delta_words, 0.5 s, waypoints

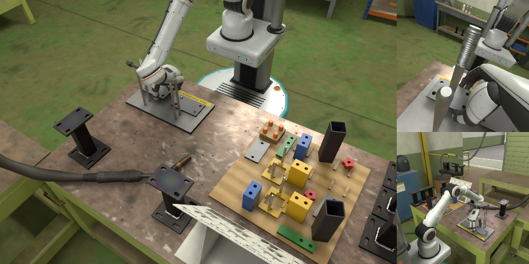R -205 937 1065, -22 96 17, 56 -2 83, 69, tips 21 20 177, 34 111 178, 9 111 178, -14 61 79, -31 60 72. Base. Camera 981, -4 76 65, 100 5 0

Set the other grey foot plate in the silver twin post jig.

R down 5 tipaway 0 close 15t504539491i498480496m499483496r499500500l501500500 B500500500
